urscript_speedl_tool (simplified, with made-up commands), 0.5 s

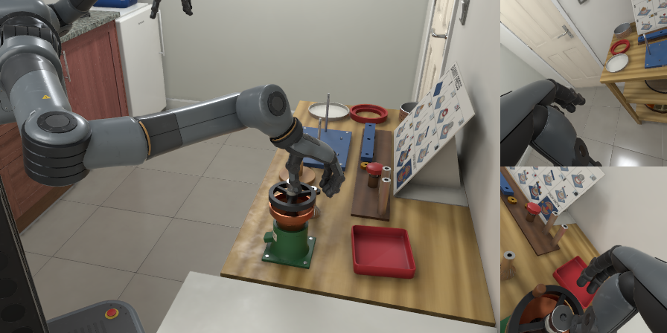R 123 524 827, 1 100 1, 98 -1 19, 40, tips 14 18 123, 26 75 125, 6 75 124, -15 75 121. L -251 329 1544, 0 100 0, -88 0 -47, 96, tips 17 13 122, 29 -106 123, 6 -107 125, -18 -107 121. Camera 705, 0 50 87, 100 1 0

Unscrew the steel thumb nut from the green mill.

right: speedl(in_tool([0.049, 0.005, 0.002, 0.00, 0.00, 0.00]), a=5)
right: rq_move(151)
right: set_thumb([0.006, -0.001, 0.001])
right: set_index([0.000, 0.000, 0.000])
right: set_middle([0.000, 0.000, 0.000])
right: set_ring([0.000, 0.000, 0.000])
left: speedl(in_tool([-0.004, 0.002, 0.000, 0.00, 0.00, 0.00]), a=5)
left: rq_move(0)
left: set_thumb([0.000, 0.000, 0.000])
left: set_index([0.000, 0.000, 0.000])
left: set_middle([0.000, 0.000, 0.000])
left: set_ring([0.000, 0.000, 0.000])
